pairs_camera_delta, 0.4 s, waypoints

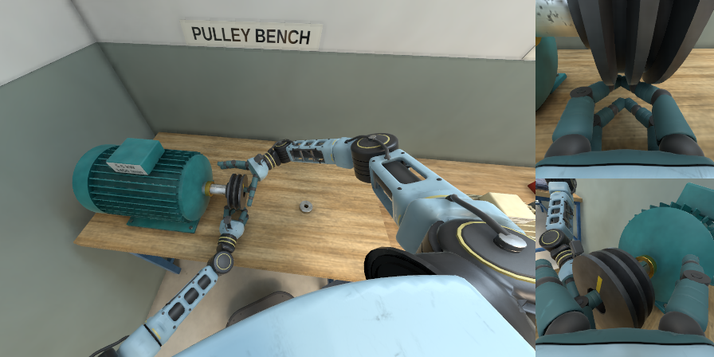R -121 20 611, -83 54 -17, -56 -79 23, 112, tips 19 -93 114, 19 80 125, -19 81 123, -19 -14 124. L -111 105 699, 16 -71 69, 99 13 -9, 0, tips 18 1 129, 19 -9 131, -19 -5 130, -19 5 130. Base. Head -22 52. Camera 1484, 0 -61 -79

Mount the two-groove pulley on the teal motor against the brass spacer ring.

R: position x=-7 y=+0 z=-3 rotation rx=-0.1 ry=+0.3 rz=-0.2 thumb thumb_x=+0 thumb_y=+0 thumb_z=+0 index index_x=+0 index_y=+0 index_z=+0 middle middle_x=+0 middle_y=+0 middle_z=+0 ring ring_x=+0 ring_y=+5 ring_z=-1 | L: position x=-7 y=-3 z=-3 rotation rx=+0.3 ry=-0.4 rz=+0.2 grip=+1 thumb thumb_x=+1 thumb_y=-17 thumb_z=-10 index index_x=+0 index_y=+32 index_z=-21 middle middle_x=+0 middle_y=+29 middle_z=-21 ring ring_x=+0 ring_y=-30 ring_z=-20 | base forward=+0 left=+0 turn_left=+0.0
